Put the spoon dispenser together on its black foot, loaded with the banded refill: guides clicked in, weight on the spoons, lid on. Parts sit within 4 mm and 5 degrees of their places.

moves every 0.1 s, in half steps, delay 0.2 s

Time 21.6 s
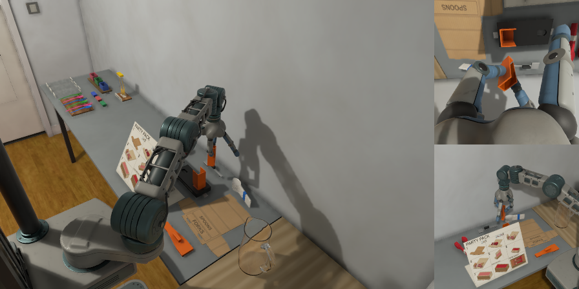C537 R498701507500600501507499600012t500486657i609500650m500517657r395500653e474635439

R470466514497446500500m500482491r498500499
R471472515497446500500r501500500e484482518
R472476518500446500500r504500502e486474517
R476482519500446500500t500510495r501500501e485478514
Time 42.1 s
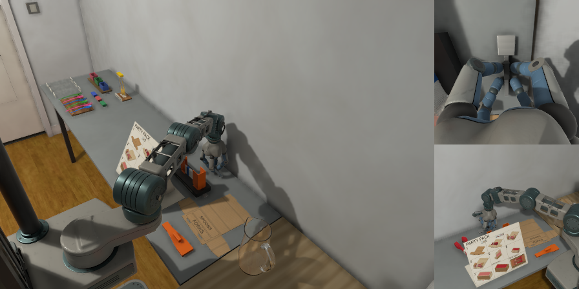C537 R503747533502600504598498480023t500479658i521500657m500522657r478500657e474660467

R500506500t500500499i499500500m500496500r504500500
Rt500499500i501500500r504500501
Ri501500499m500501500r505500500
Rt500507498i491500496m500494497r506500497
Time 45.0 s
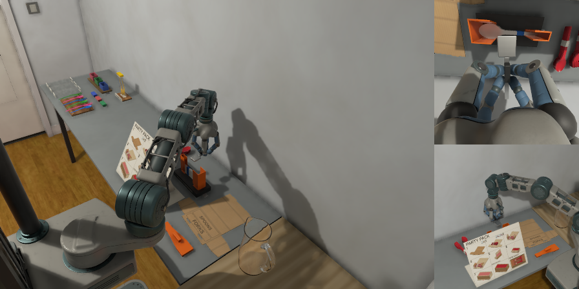C537 R491714521501600499497501600014t500484657i518500657m500517656r484500656e470637453

R479494487497446503500e494498489
R479496487497446503500i478501487m499482490r516501491
R481498486497446503500i478501487m499482490r516501491
R481498486497446503500i478501487m499482490r516501491
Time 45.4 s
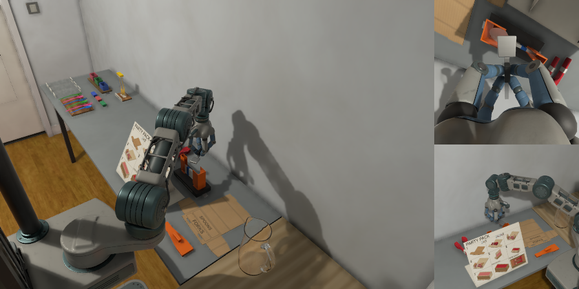C537 R487713518500600497458502591014t500484657i518500657m500517656r484500656e468636451

R479500487497446503500i478501487m499482490r516501491
R481500489497446503500i478501487m498482490r516501491
R482502487499448502500i478501487m498482490r516501491
R484504488500448503500i478501487m498482490r516501491
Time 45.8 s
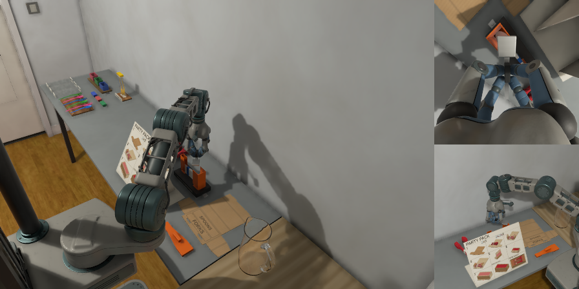C537 R482713515499600496426502567014t500484657i518500657m500517656r484500656e467634449

R484504488500448503500i478501487m498482490r516501491e493502486
R487506491500452503500i478501487m498482490r516501491
R487508491499458502500i478501487m498482490r516501492
R490510494499468502500i477501487m498482490r516501492
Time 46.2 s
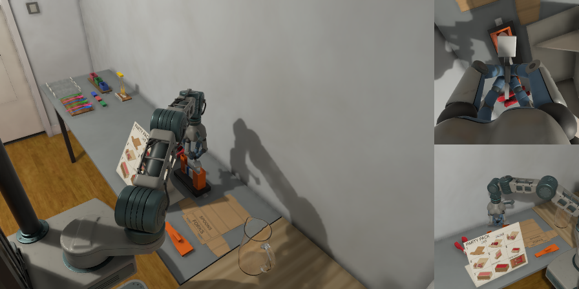C537 R479714513499600495406501534014t500484657i518500657m500517656r484500656e465634446

R493510496500478500500i477501487m498482490r516501492
R497506497500488500500i477501487m498482490r516501491
Ri477501487m498482490r516502491
Ri477501487m498482490r516502491
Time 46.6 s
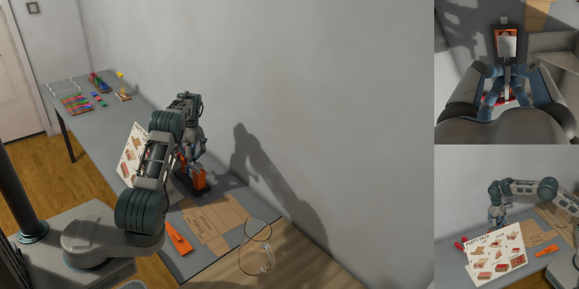C537 R477716512500600495401500513014t500484657i518500657m500517656r484500657e464634446

Ri477502487m498482490r516502491
R500500500i477502486m498482490r516502491
R500504497i477502486m498482490r516502491
R501510496499500502500i477502486m498482490r515502491
R503518497i477502487m497482490r515502492
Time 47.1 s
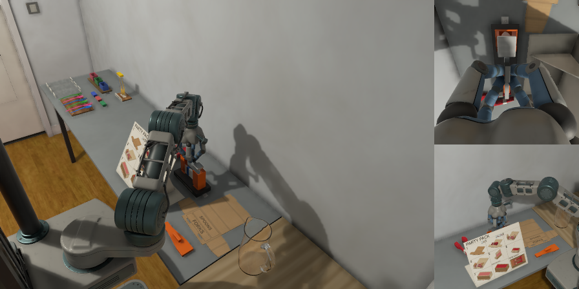C537 R477717512499600495401500513014t500484657i518500657m500517656r484500657e464634446

R503526500i477502487m497482490r515502492
R500534500i477502486m497482490r515502492
R500538500i477502486m497482490r515502492
R500540500t499513493i477502486m497482490r515502492
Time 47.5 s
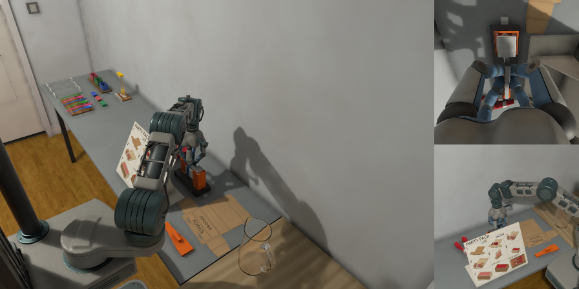C537 R477723511499600494401499513014t500484657i518500657m500517656r484500657e465637447

R500536500t499513493i477502486m497482490r515502492
R498528499t499513493i477502486m497482490r515502492
R501516498t499513493i477502486m497482490r515502492
R500506500t499513493i477502486m497482490r515502492
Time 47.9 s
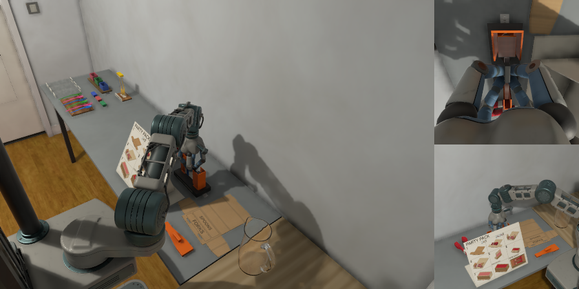C537 R477730511499600494401499513014t500484657i517500657m500517656r484500657e465640449

R500502500t499513493i477502487m497482490r515502492
Rt499513493i477502487m497482490r515502492
Rt499513493i477502487m497482490r515502492
Rt499510495i483501490m498486493r512502494
R500504500t500503498i494501497m499495498r504501498
Rt500499500i501500500m500501500r499500500
Rt500497500i503500500m500503500r497500500
R501506498t500495500i505500500m500505500r495500500
Rt500492500i507500500m500508500r492500500
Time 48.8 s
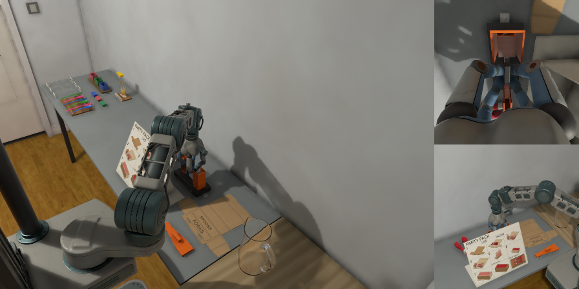C537 R477731511499600494401500513017t500482657i519500657m500519657r482500657e465640449

Rt500492500i507500500m500509500r492500500
R500496500t500496501i503500501m500504501r495500501
R500476500m500500501
R500454500t500497500i503500500m500502500r496500500e499486489
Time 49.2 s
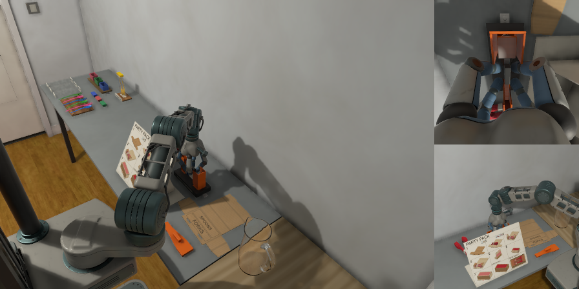C537 R477732511499600494401500513034t500474657i526500657m500527657r475500657e465641449

R501428496i503500500m500503500
R506414487t500497500r497500500
R520424459503498500500
R534446427
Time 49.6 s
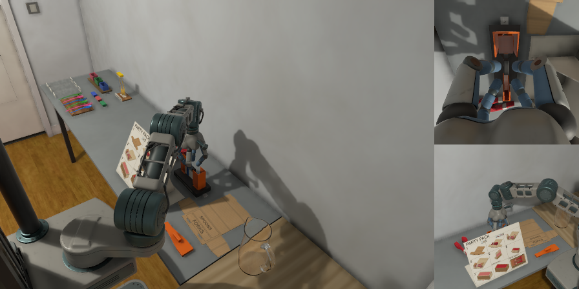C537 R478718510499600495401500513038t500471657i529500658m500529657r471500657e465635445

R545470402503500500500
R546490397503500500500e512466407
R539504396506500500500e504474406
R529510393
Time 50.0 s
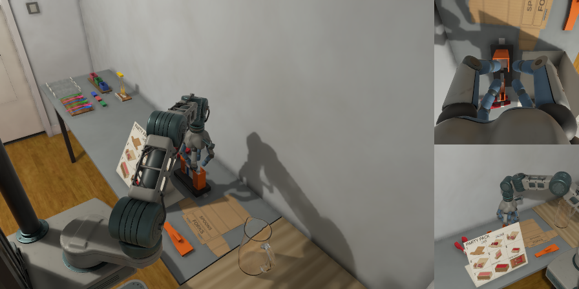C537 R486711492500600498401500512040t500471658i529500658m500529657r471500658e467625427

R508514390503500500500
R485522395
R466524399
R455526403
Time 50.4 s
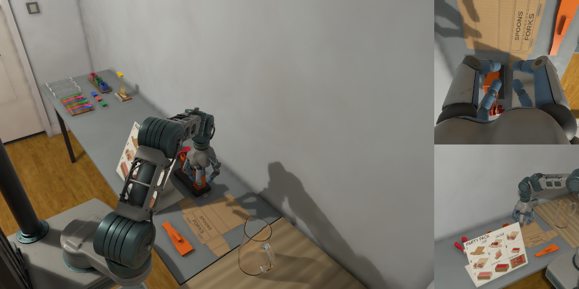C537 R488714469500600501401500512040t500471658i529500658m500529657r471500658e464618408

R449532403
R449536406e460482445
R451544410e467484456
R453552414e483482474
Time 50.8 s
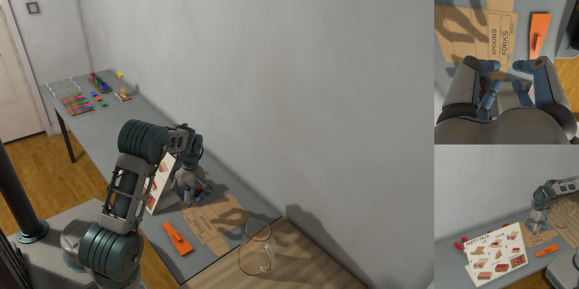C537 R478721449500600501401500512040t500471658i529500658m500529657r471500658e456612395

R461560429e497488495
R472562447
R483556467
R490544484
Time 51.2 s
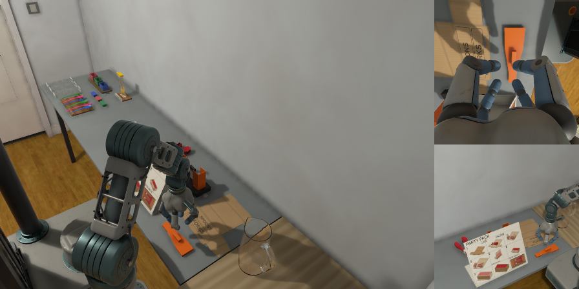C537 R470733434500600500401500512040t500471658i529500658m500529657r471500658e454611392

R497524495
R500508500
hold
hold
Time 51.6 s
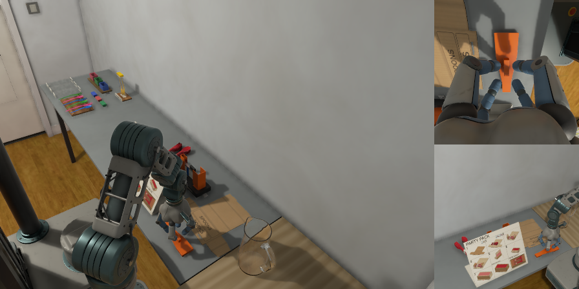C537 R469739431500600500401500512040t500471658i529500658m500529657r471500658e455613395

R500506500
R500512500500498500500
R499518502
R499520502
R500520500
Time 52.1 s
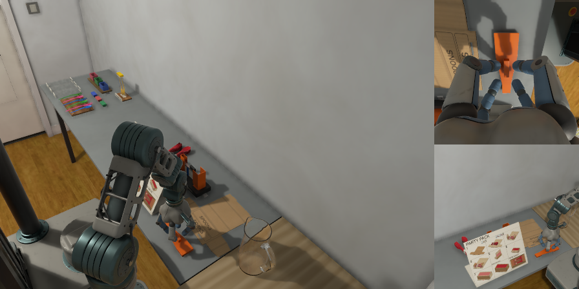C537 R469741432500600500401500511040t500471658i529500658m500529657r471500658e456614397

R500518500t500505500i495500500m500495500r505500500
R500514500
R500508500t500505500i495500500r505500500
R500504500t500506500i495500500m500495500r505500500
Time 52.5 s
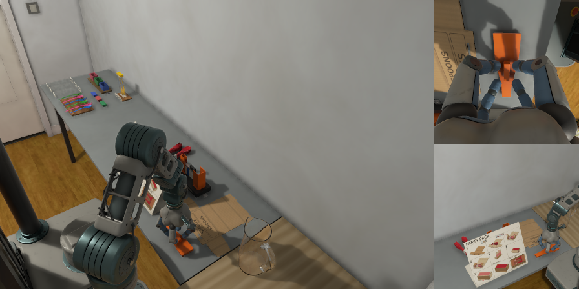C537 R468745432500600500401500511036t500473658i527500658m500528657r472500658e457617400

R500504500t500505500i495500500m500495500r505500500
Rt500506500i495500500r505500500
Rt500506500i494500500m500495500r505500500
Rt500501500i500500499m500495500r506500500
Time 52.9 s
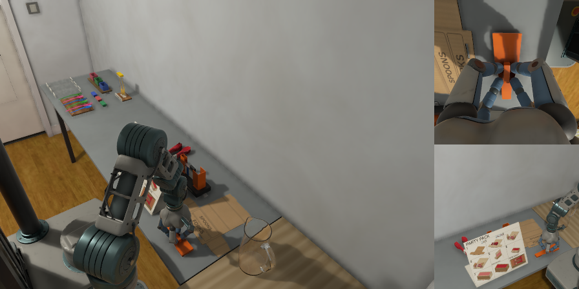C537 R469746432500600500401500511024t500479658i522500658m500522657r478500658e457617400

Rt500503498i495500497m500495498r505500498
R500498500t500508495i487500493m500489494r511500494
R500480500t500513493i480500490m500483490r516500490
R503456503m500482490r517500490
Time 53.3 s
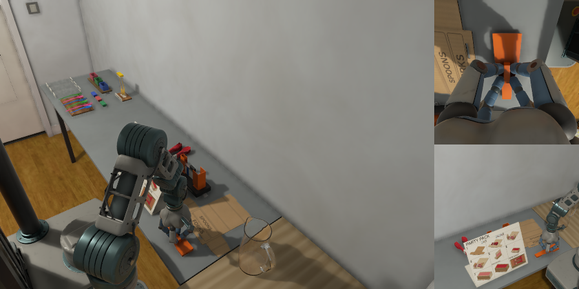C537 R469746432500600500401500511020t500481657i520500657m500520658r481500658e457617400

R509432513r516500491
R521420528e490472465
R535420546
R546428560
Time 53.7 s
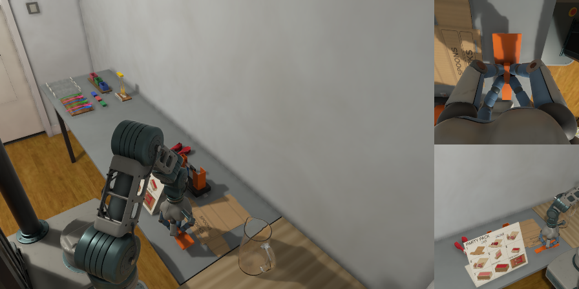C537 R471733435500600500401500511018t500482657i519500657m500519657r482500657e455611393

R554442573
R558454579
R557462581
R555468587
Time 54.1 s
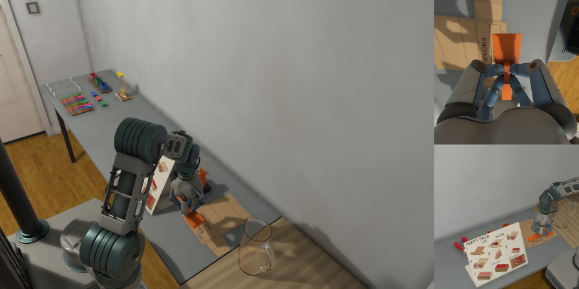C537 R481720449500600500401500511018t500482657i519500657m500519657r482500657e460610397

R541468593
R524468597e520528560
R502468599
R483468599
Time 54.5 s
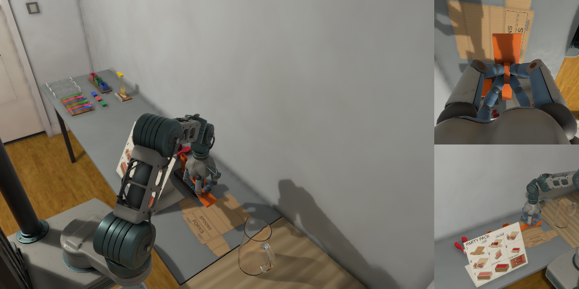C537 R490713468499600500401499511018t500482657i519500657m500519657r482500657e466615409

R471472601
R466478600
R465486599
R463496598
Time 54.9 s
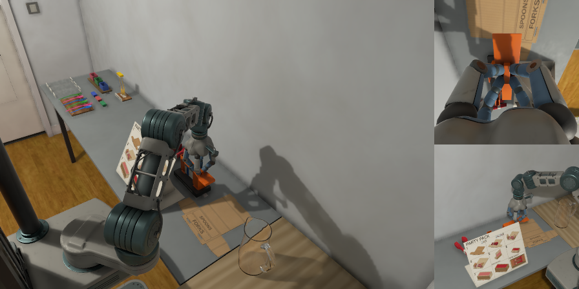C537 R485707489500600500401500511018t500482657i519500657m500519657r482500657e466619424

R469518585
R476534564e493540554
R487540536
R494536516
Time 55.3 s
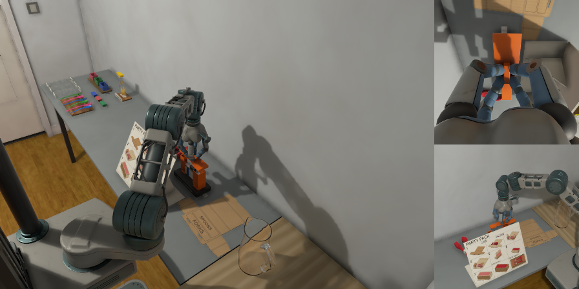C537 R479710507500600499401500511018t500482657i519500657m500519657r482500657e465626439

R499522504m501483491
Rm501483491
Rm501483491
Rm501483491
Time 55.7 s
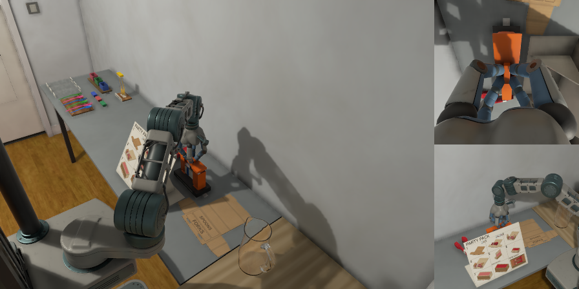C537 R478715510500600500401500511018t500482657i519500657m500519657r482500657e465629442

Rm502483491
R502504501498502499500m502483491
R504510501497502497500m502483491
R502514501497502497500m502483491
R500514500m502483491
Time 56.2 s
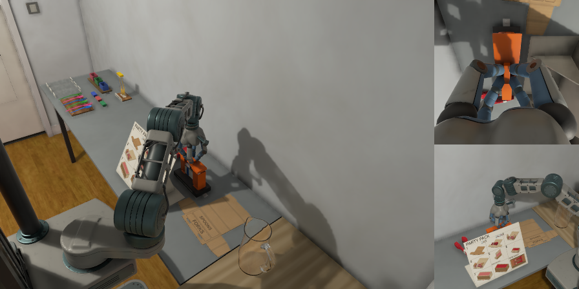C537 R478716510501600499401501512018t500482657i519500657m500519657r482500657e465630443

R501512498m502483491
R501512498m502483491
R500510500m502483491
R500510500m502483491
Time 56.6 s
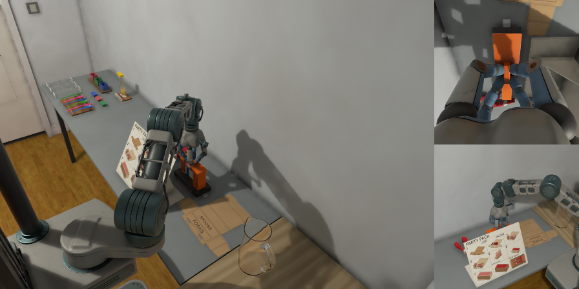C537 R479719510501600498401501512018t500482657i519500657m500519657r482500657e464631444

Rm502483491
Rm502483491
Rm502483491
Rm502483491
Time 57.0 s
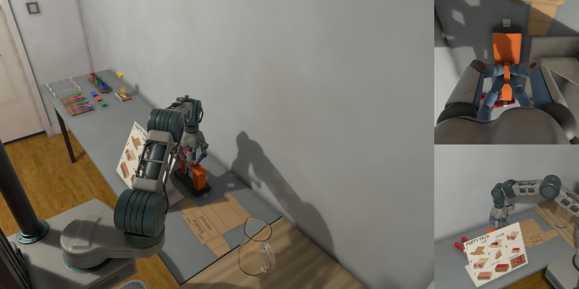C537 R479720510501600499401501512019t500482657i520500657m500520657r482500657e465631444

Rt500508496i486500493m502487493r512500494
R500500500t500503499i495500498m501496498r504500498
Rt500499500i501500500m500501500r499500500
Rt500497500i503500500m500503500r497500500
R500500500t500495500i505500500m500505500r495500500
Rt500489500i510500500m500510500r490500500
Rt500489500i510500500m500511501r488500501
R500498500t500495500i504500500
R500482500502500501500t500488500i511500500m500519500r480500500
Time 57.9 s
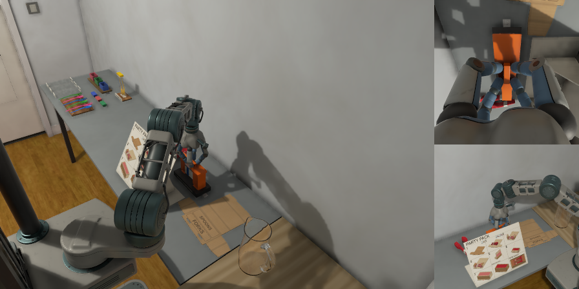C537 R479720510501600498401501512037t500472657i528500657m500528657r474500657e464631444

R501462498503500503500t500479500i521500500m500526499r474500499
R505438494t500474500i526500500m500524500r475500500
R510422488m500515500r485500500
R520422477t500491500
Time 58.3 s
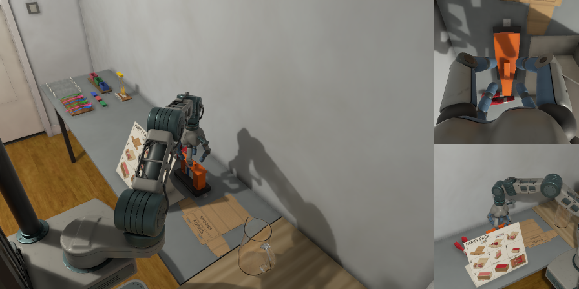C537 R479712509500600500401500512080t500452657i546500658m500551657r450500657e465628441

R530432465
R533450462
R527468465
R517484477
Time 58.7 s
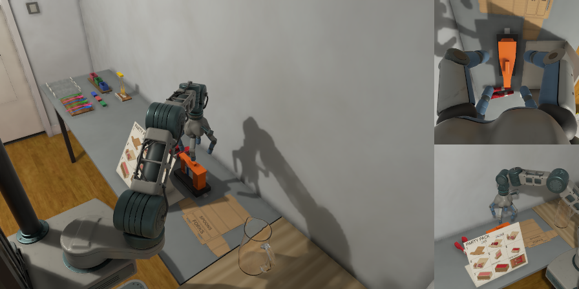C537 R484698503500600500401500512095t500443657i556500657m500557657r444500657e466621434

hold
hold
hold
hold
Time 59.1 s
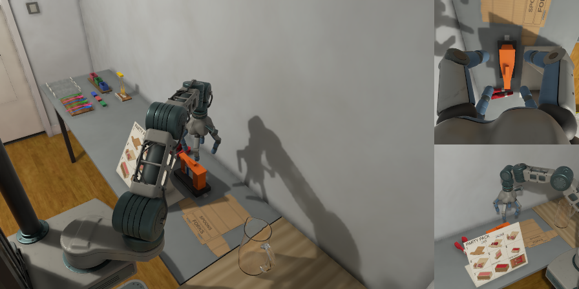C537 R487696500500600500401500512095t500443657i556500657m500557657r444500657e467619432

hold
hold
hold
hold
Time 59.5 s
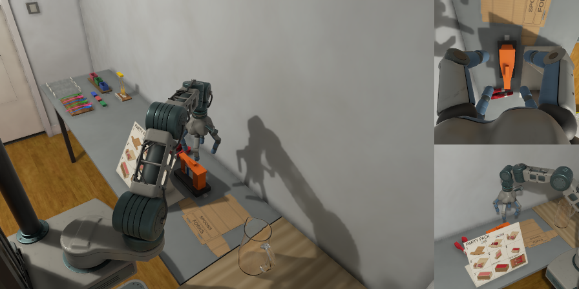C537 R487696500500600500401500512095t500443657i556500657m500557657r444500657e467619432

hold
hold
hold
hold
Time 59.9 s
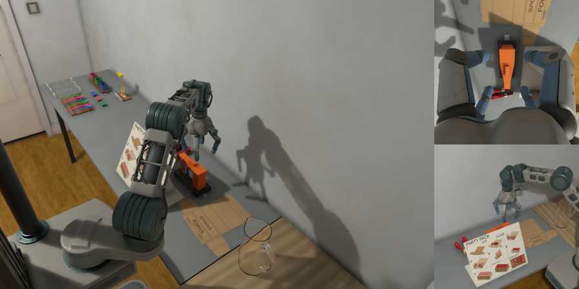C537 R487696500500600500401500512095t500443657i556500657m500557657r444500657e467619432

done
